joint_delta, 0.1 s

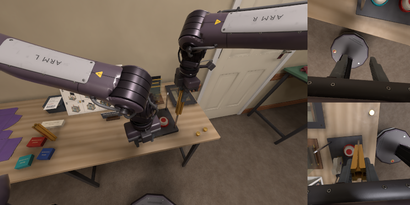R joints 132 18 -125 90 -71 39 46, 521 -104 288, 0 1 -100, -94 -34 0, 24. L joints 124 24 -107 127 -69 23 38, 338 50 218, -1 0 -100, 42 -91 0, 48. Torso joints 750. Base. Head 3 46. Camera 137 4 642, 69 4 -72, 5 -100 0

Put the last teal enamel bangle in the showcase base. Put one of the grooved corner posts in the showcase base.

R466506499513520462517490 B500500500 E501500
